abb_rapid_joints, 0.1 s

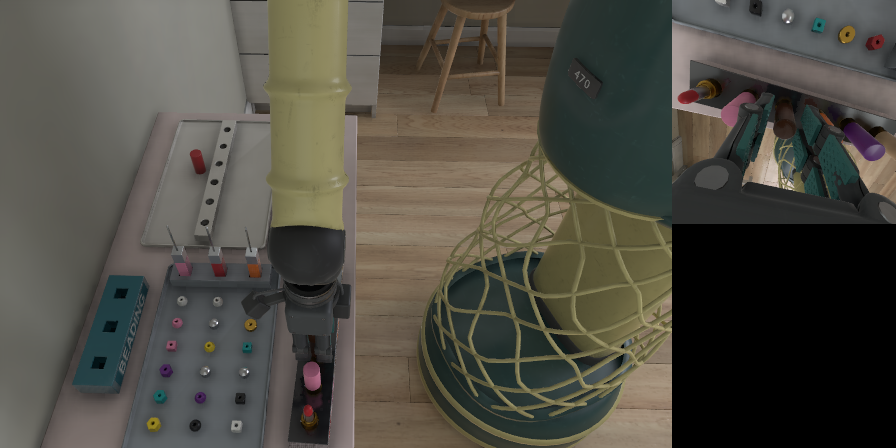R joints 125 -10 32 104 -45 -31 91, 633 118 93, 0 -1 -100, -41 -91 1, 34. Torso joints 673. Camera 716 446 796, -20 -57 -79, -94 34 0
MoveAbsJ [124.7,-9.6,32.1,104.2,-44.5,-30.9,91.5], vmax, fine, tool0;
g_MoveTo 34.3;
Set_torso [672.6];

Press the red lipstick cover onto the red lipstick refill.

MoveAbsJ [124.8,-9.5,32.2,104.3,-44.5,-30.9,91.4], vmax, fine, tool0;
